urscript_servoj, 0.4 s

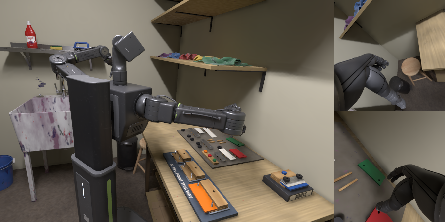R joints 82 68 -89 89 58 -58 52, 587 -427 100, -1 0 -100, 93 -36 -1, 61, tips 13 3 104, 20 76 105, 6 76 105, -8 34 55, -18 33 50. L joints 39 119 -17 109 115 -69 10, 378 448 372, 0 0 -100, -100 0 0, 81, tips 13 10 103, 18 -89 104, 3 -90 105, -11 -90 102, -24 -88 86. Torso joints 671. Base. Camera -481 -663 559, 77 56 -31, 60 -80 6
servoj([1.4306, 1.1832, -1.5512, 1.5583, 1.0209, -1.0172, 0.9129]) # right
rq_move(62) # right
set_thumb([0.013, 0.003, 0.104]) # right
set_index([0.020, 0.076, 0.105]) # right
set_middle([0.006, 0.076, 0.105]) # right
set_ring([-0.008, 0.034, 0.055]) # right
set_little([-0.018, 0.033, 0.050]) # right
servoj([0.6808, 2.0813, -0.2898, 1.9108, 2.0016, -1.1956, 0.1724]) # left
rq_move(0) # left
set_thumb([0.013, 0.010, 0.103]) # left
set_index([0.018, -0.089, 0.104]) # left
set_middle([0.003, -0.090, 0.105]) # left
set_ring([-0.011, -0.090, 0.102]) # left
set_little([-0.024, -0.088, 0.086]) # left
set_torso([0.671])
set_base([0.000, 0.000, 0.0000])

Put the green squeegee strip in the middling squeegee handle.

servoj([1.3645, 0.8300, -1.5254, 1.0509, 1.0224, -0.9306, 0.8597]) # right
set_thumb([0.013, 0.002, 0.104]) # right
set_little([-0.018, 0.033, 0.051]) # right
servoj([0.6850, 2.0827, -0.2919, 1.9122, 2.0035, -1.1969, 0.1720]) # left
set_base([0.000, 0.000, 0.0003])
